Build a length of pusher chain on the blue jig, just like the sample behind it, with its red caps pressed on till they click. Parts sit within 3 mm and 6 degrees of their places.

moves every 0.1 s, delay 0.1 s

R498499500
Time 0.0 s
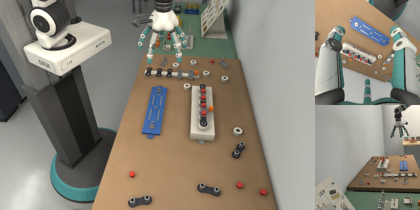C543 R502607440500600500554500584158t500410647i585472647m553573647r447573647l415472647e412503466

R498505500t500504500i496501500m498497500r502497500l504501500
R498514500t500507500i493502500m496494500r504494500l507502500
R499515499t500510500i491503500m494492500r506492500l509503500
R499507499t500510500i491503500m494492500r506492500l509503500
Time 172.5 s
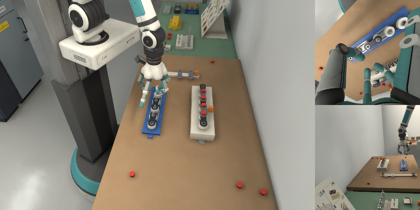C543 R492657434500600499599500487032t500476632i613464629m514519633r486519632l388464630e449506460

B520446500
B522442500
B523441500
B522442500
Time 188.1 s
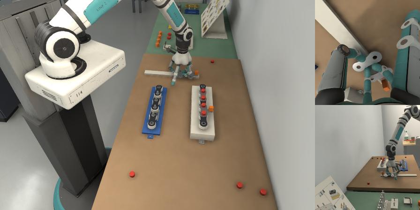C543 R530689514500600500599500486023t500480632i609465633m511516632r489516632l391464633e475550472

Rt500504498i496501503l504502503
Ri498501502m499496498l503501502
hold
hold
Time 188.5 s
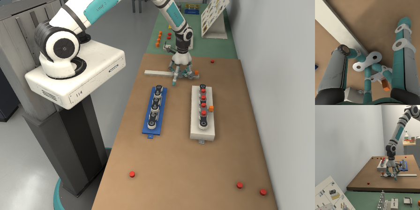C543 R530689514500600500599500486023t500480632i601467640m511516632r489516632l401468641e475550472

R496491495
R493481489i499500501
R486477478
R478478466
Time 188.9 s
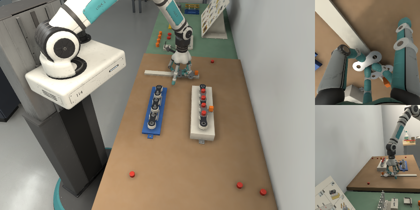C543 R528684511500600500599500486023t500480633i601467640m511516632r489516632l403468642e473543468

R475479460
R475480459
R474481459
R473483458
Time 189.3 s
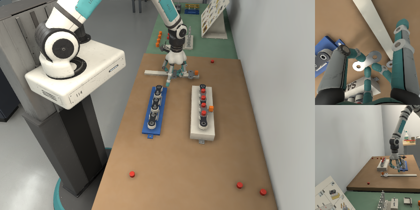C543 R519676496500600501599500486023t500480633i598468641m511516632r489516632l403468642e468532461

R473489457
R473495456499501501500
R472498456m500496498r500496499l497499498
R473499457
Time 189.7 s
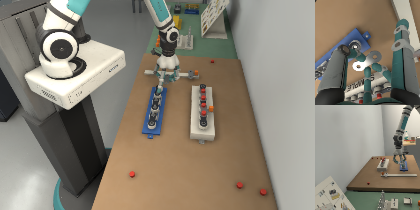C543 R508672477500600501599500486023t500480633i598468641m511516632r489516632l403468642e462521451

R476501462
R480505469
R487510480
R493512490
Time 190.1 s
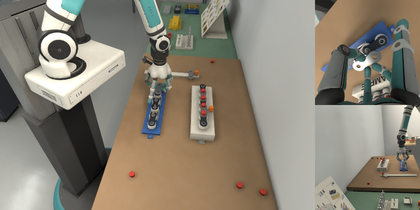C543 R497673459500600500599500485023t500479633i598468641m511515632r490515633l402468641e461517443

R497508496
hold
hold
hold
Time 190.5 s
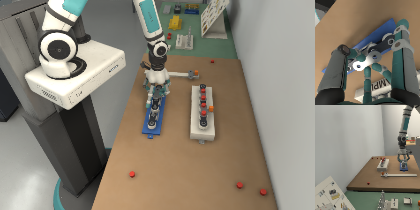C543 R496676458499600500599501486023t500479633i598468641m511515632r490515633l401468641e462519443

R499500500t500505496m501496498r499496498
R499501500
R499503500500501499500
R499504500
R499505500
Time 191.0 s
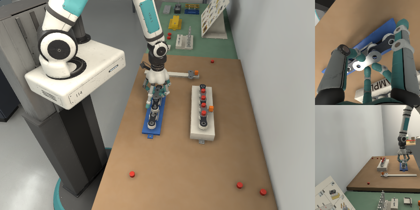C543 R496678458500600500599500485023t500479633i598468641m511515632r489515633l401468641e463520444

R499505500
R499504500
R499504499
R499505499
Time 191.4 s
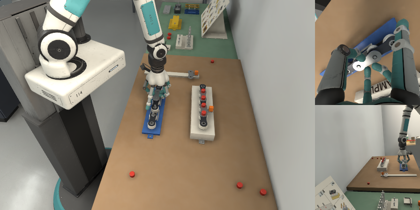C543 R497680458500600500599500485023t500479633i598468641m511515632r489515633l401468641e465521445

hold
hold
Rt500504497r499497499
Rt500502499i501500500m500498500r499498500l499500500
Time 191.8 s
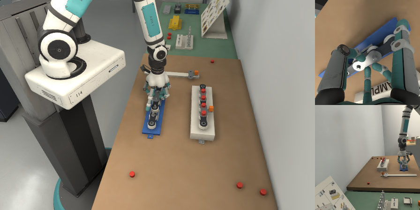C543 R497681458500600500599500485023t500479633i598468641m511515632r489515633l401468641e466522445

Rt500499500m500501500r500501500
hold
Rm501501500r499501500
Rt500497500i505498496m502503500r497503500l495498496
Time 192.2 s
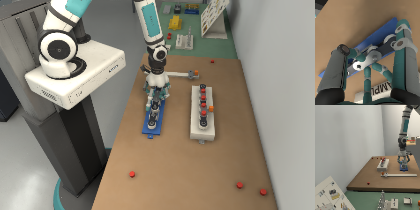C543 R496681458500600500599500485024t500479633i598468641m511516632r489516633l401468641e466522445

Ri509497493m502503500r497503500l491497493
Ri510496492m502503500l490497492
Ri509497493l491497493
R499498500i506498495l494498495
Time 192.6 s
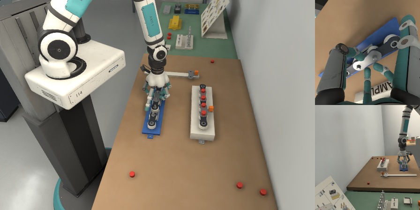C543 R496681458500600500599500485031t500476633i607465634m514519632r486519633l392465634e466522445

R499492500i504499497
R499484499
R499479499i501500499l499500499
R499478499
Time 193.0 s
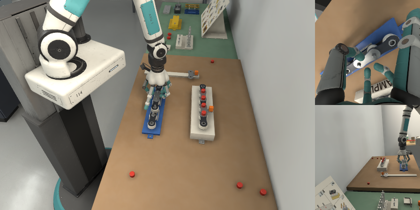C543 R497677458500600500599500485032t500476633i611464631m514520633r486519633l388463630e461518443

R499481500i502499498
R499487500
R499493500l498499498
Ri501500499
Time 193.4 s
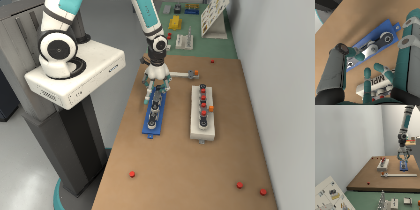C543 R496670458500600500599500485032t500476633i612463630m514520633r486519633l389464631e457514441

hold
hold
Rt500498502i499500500m501502502r498502502l501501501
Rt500485511i494502505m510513511r490514511l508503507
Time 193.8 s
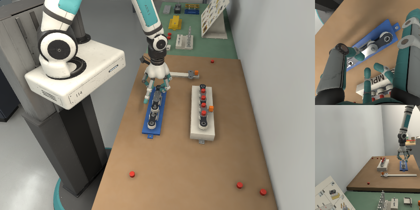C543 R497670458500600500599500485033t500475633i611464631m514520633r486519633l387463629e457514441

Rt500463516i485505511m524533517r476533517l517506513
Rt500447512i480506512m530541512r470542512l523507514
Rt500452503i484505508m526537503r474537503l520506511
Rt500471497m518524497r483524497
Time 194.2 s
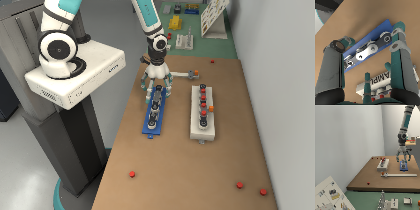C543 R497670458500600500599500485136t500422650i588471647m544560650r456561650l409471644e457514441

Rt500488497
Rm504505498r496505498
hold
R500499501t500508500i497501500m498498500r501498499l504501500
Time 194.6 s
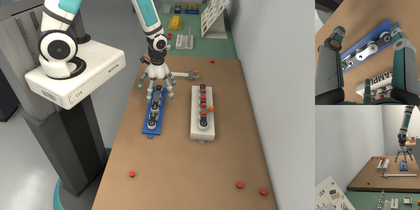C543 R497670458500600500599500485158t500410647i586472647m553572647r448572647l414472646e457514441

R503499503500499501500t500512500i493502500m496495500r504495500l507502500
R507500506500498501500t500511500i491503500m494492500r505492500l509503500
R509500509500498500500t500508500i490503500m494492500r506492500l509503500
R511499512500498499500t500505500i490503500m494492500r506492500l510503500
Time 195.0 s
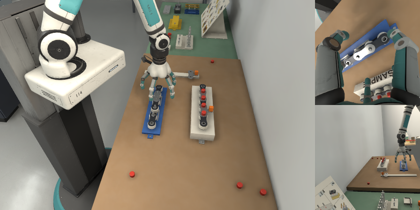C543 R499670460499600500599501486143t500423647i577475647m547565647r452565647l423475647e458515442

R513499513500497500500t500504500i490503500m494492500r506492500l510503500
R515500514501497500500t500504500i490504500m494491500r506491500l510504500
R516500515501497500500t500505500i490504500m494491500r506491500l511504500
R516500515500497500500t500506500i490504500m494491500r506491500l511504500
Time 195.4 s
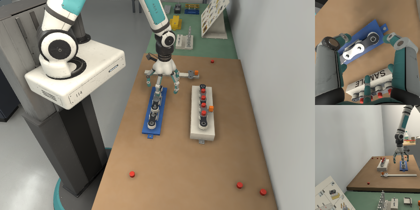C543 R505670466499600500600501490122t500429647i565479647m540555647r460555647l435479647e460517445

R516499515500497500500t500507500i489503500m493491500r506491500l511503500
R515499515500497500500t500508500i489503500m493491500r507491500l511503500
R516499515500497499500t500508500i489503500m493491500r507491500l511503500
R515500515500497499500t500509500i489504500m493491500r507491500l511504500
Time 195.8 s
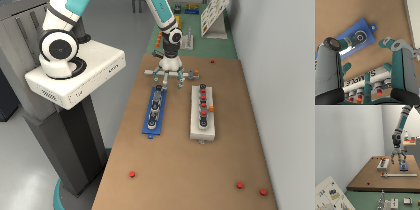C543 R513670474499600500600501496096t500439647i550483647m531543647r469543647l450483647e464522449

R515500516501497500500t500508500i489504500m493491500r507491500l511504500
R515500515501497500500t500509500i489504500m493491500r507491500l511504500
R516499515500497500500t500510500i489504500m493490500r507490500l511504500
R516499515500497500500t500511500i489503500m493490500r507490500l511504500
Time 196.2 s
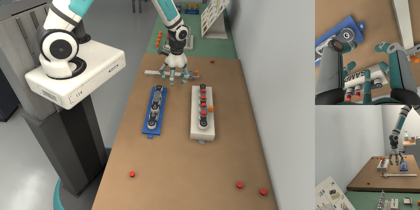C543 R519670480499600500600501500073t500449647i539488647m524533647r476534647l462487647e466524451

R516499515500497499500t500511500i489503500m493490500r507490500l511504500
R515500515500497499500t500511499i489503499m493490499r507490499l511503499
R516500516500497500500t500510499i494502499m496495499r504495499l506502499
R516500515500497500500t500511500i495502500m497496500r503496500l505501500
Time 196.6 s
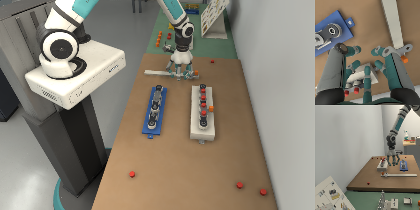C543 R527670488499600500600501504045t500463647i526491647m516522647r484522647l474492647e469529455

R516499515501497499500t500511500i497501500r502498500
R515499515501497499500t500501499i497501499m498497499r502497499l503501499
R515499515500497500500t500504498i492503497m495493497r505493497l508503497
R515499515500497500500t500503500i499500500m500499500r500499500l500501500
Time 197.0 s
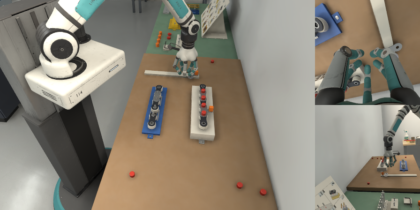C543 R534671494500600500600500509034t500472646i522493646m513519646r487519646l478493646e472534458

R515500515500497500500t500501500i499500500m499499500r501499500l501500500
R516500515500497500500t500504499i496501498m497496498r503496498l504501498
R515499515500497500500t500500501i502499501m502502501r498502501l498499501
R514499515501497499500t500499501i501500501m501502501r499502501l498500501
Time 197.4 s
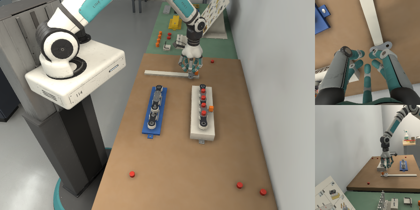C543 R542671502499600499599501514025t500476646i518494645m511515645r489515645l482494645e476541462

R514499514501497499500t500502499i498501499m499499499r501499499l502501499
R512499512500497500500t500502500i502499501m502502501r499502501l498499501
R511499511500498500500i503499501r498502501
R509499509500498499500t500500501m502503501
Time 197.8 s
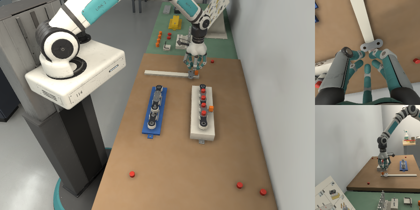C543 R547671508499600500598501518027t500477646i520493646m512517646r488517646l480494646e478546464

R507500507
R505499506501499500500l499500500
R503499504501499500500
R502498502
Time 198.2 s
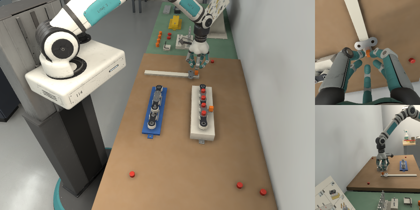C543 R551671511499600500598501520030t500477647i522493647m514519646r486519647l478493647e480550465

R500499501
hold
hold
hold
R499507499
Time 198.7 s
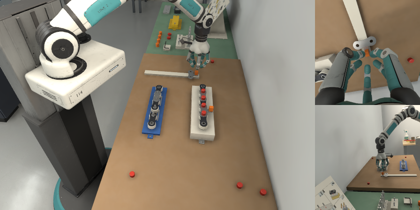C543 R551671512499600500598500520031t500477647i522493647m514519646r486519647l478493647e480551466

R499516499499500499500
R500522499
R500522500
R499518499
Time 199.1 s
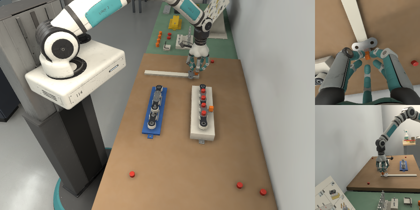C543 R552677511500600499598500520031t500477647i522493647m514519646r486519647l478493647e481555467

R499512499
R499505499
hold
hold
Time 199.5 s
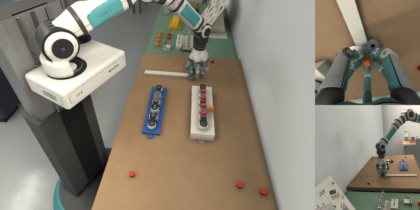C543 R552684511500600499598500520031t500477647i522493647m514519646r486519647l478493647e483559468

Rt500502500i499501500m499499500r501499500l502500500
Rt500505500i495502500m497496500r503496500l505501500
Rt500505500
Rt500505500i495502500m497496500r503496500l505502500
Rt500505500i495502500m497496500r503496500l505502500
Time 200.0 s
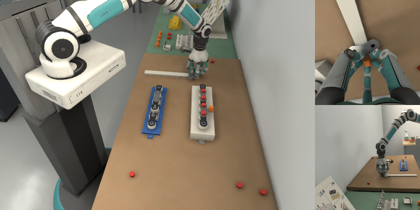C543 R552683511500600499598500520022t500481647i518494647m511516647r489515647l482494647e483558468

Rt500505500i495502500m497496500r503496500l505502500
Rt500501500i495501500m497496500r504495500l505502500
Rt500500499i499500499m500499499r501499499l505502499
Rt500505498i494501497m497495497r504494496l505502497
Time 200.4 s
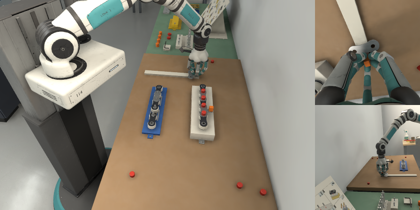C543 R552683511500600499598500520017t500484648i515496648m509513648r490514648l486495647e483558468

Rt500512494i486504492m492489492r509488491l512504492
Rt500513493i483505490m489487491r510486490l515505490
Rm490490492r509485490
Rt500511494i486503491
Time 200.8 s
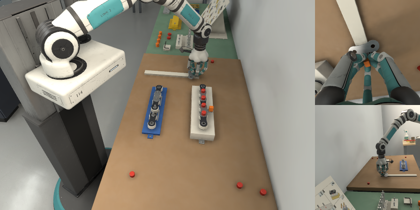C543 R552684511500600499598500520013t500486646i513497646m509510646r491513647l487496646e483559468

Rl515504491
Ri486502492
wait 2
Rm490492493
R498497499
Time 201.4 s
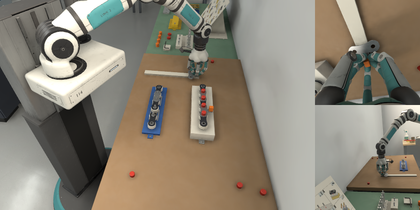C543 R552684511500600499598500520013t500486647i513497646m509510646r491513647l487496646e483559468

R496490495
R492483490500500501500
R484483477
R475488465500501500500t500512494i485501492m489491493r510484490l516504490
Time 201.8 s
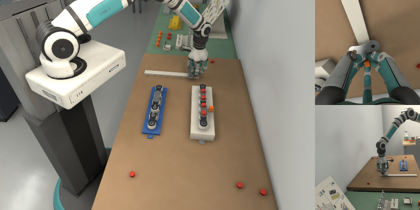C543 R550679508500600500598500520013t500486647i513497646m508510646r491513647l487496646e481551465

R471491458t500513493i483502490m487490491r511482488l518505488
R470491456500501501500t500515491i481502488m486488489r512481486l520505486
R469491456500501501500t500516491i480503488r512480486l521506486
R469491456r512480485
